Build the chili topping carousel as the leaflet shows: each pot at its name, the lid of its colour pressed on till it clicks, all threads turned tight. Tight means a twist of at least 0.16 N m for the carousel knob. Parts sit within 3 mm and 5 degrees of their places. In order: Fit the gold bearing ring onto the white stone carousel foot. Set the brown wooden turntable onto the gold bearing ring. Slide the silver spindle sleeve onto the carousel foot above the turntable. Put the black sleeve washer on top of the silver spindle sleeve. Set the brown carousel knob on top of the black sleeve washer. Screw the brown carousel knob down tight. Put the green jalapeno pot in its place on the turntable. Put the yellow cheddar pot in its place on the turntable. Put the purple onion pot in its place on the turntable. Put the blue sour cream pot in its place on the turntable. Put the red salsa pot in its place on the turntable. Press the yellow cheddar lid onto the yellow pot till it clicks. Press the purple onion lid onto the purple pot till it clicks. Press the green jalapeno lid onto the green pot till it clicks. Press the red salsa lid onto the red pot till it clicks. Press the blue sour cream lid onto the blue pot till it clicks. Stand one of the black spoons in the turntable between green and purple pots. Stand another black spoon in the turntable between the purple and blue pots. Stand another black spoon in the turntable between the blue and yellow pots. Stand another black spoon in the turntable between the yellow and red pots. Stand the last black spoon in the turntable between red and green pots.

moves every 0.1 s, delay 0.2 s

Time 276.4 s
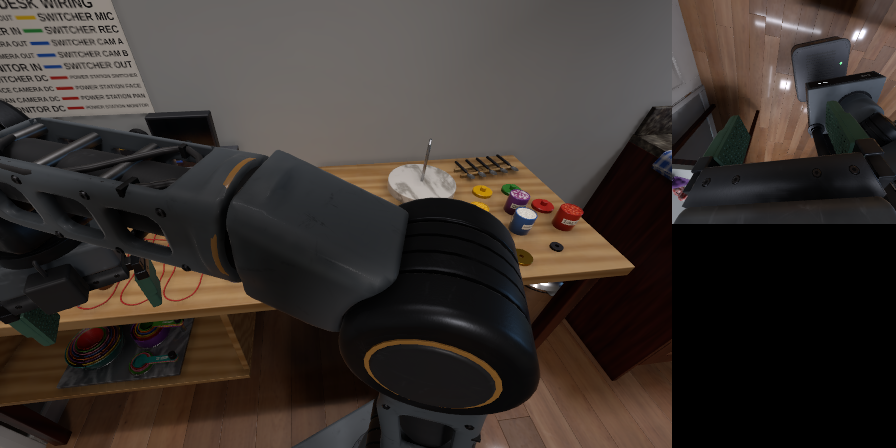C541 R434577301500600501589500546094e514539278

hold
R500497500
R500490500e500491500
R500482500e500482500
R500477500e500478500
R500476500e500479500
R500478500e500479500
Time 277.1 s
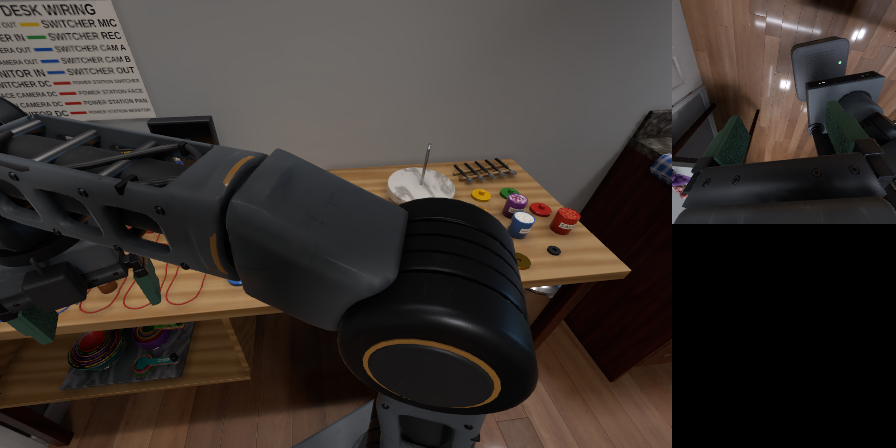C541 R434576301500600501589500546094e514540278

R500484500e501479500
R500493500e501487500
hold
hold
hold
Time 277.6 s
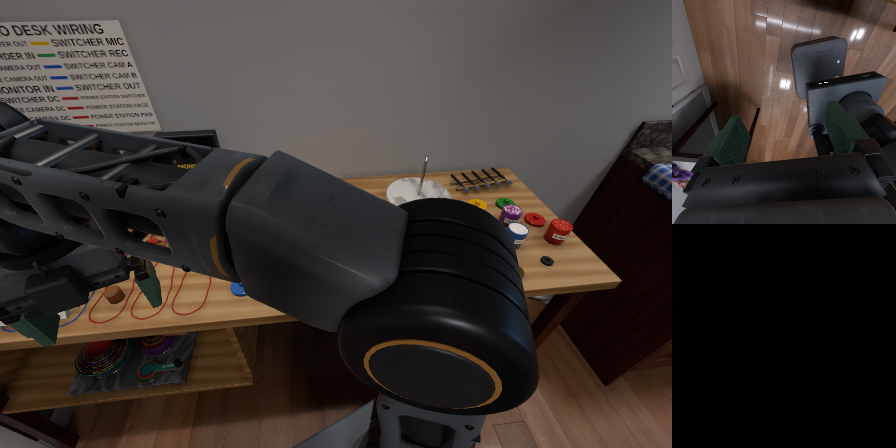C541 R434577301500600500589500546094e514539278

hold
hold
B499500495
B497500486
B496500474
B494500464
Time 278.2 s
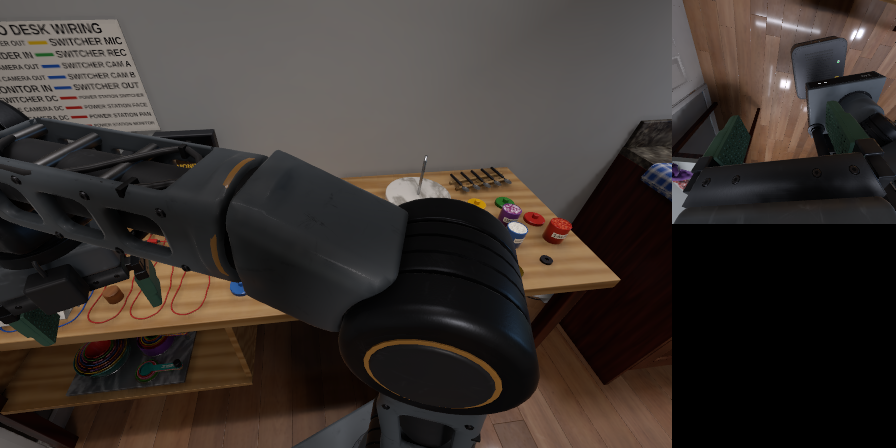C541 R434577301500600501589500546094e514539278

R500500501 B492500455
R501500501 B491500447
B490501440
B488501433
B487501428
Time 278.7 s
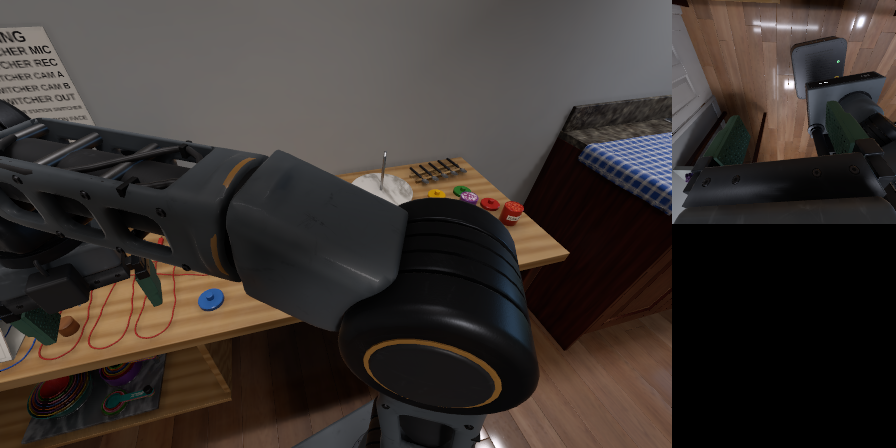C541 R434577301500600501589500546094e514539278

B486501424
B486501421
B486501419
B485501419
B485501419
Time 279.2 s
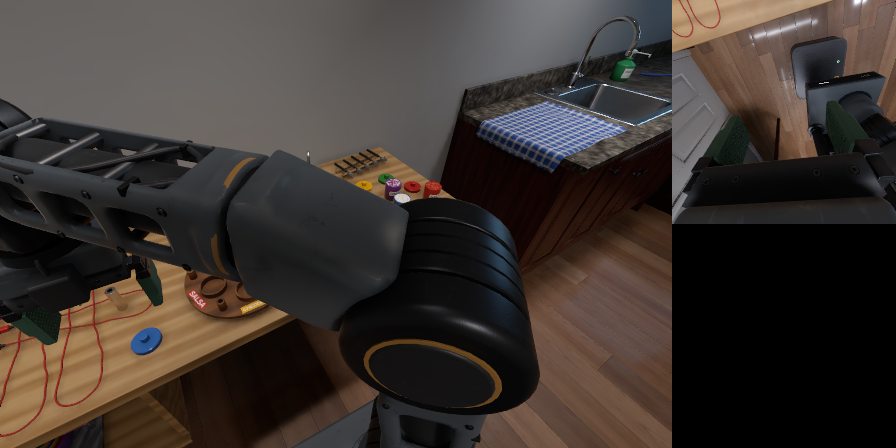C541 R434577301500600500589500546094e513539278

B486501422
B487501426
B488501431
B489501437
B490501445
